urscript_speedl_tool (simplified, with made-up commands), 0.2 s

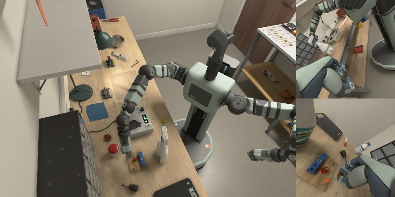R -86 1014 424, 1 100 0, 12 0 -99, 7, tips 13 27 104, 20 46 105, 5 46 106, -8 35 48. L 584 1000 390, 0 100 1, 94 0 -35, 6, tips 14 -26 90, 15 -53 92, 5 -36 63, -9 -34 56. Base. Camera 1115, 2 79 62, 100 -2 0

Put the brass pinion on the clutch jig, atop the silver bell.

right: speedl(in_tool([-0.071, -0.210, -0.025, 0.01, 0.00, 0.60]), a=5)
right: rq_move(255)
right: set_thumb([0.000, 0.000, 0.000])
right: set_index([0.000, 0.000, 0.000])
right: set_middle([0.000, 0.000, 0.000])
right: set_ring([0.000, 0.000, 0.000])
left: speedl(in_tool([0.002, -0.001, -0.001, 0.00, 0.00, 0.00]), a=5)
left: rq_move(237)
left: set_thumb([0.000, 0.000, 0.000])
left: set_index([0.000, 0.000, 0.000])
left: set_middle([0.000, 0.000, 0.000])
left: set_ring([0.000, 0.000, 0.000])
set_base([0.000, 0.000, 0.00])
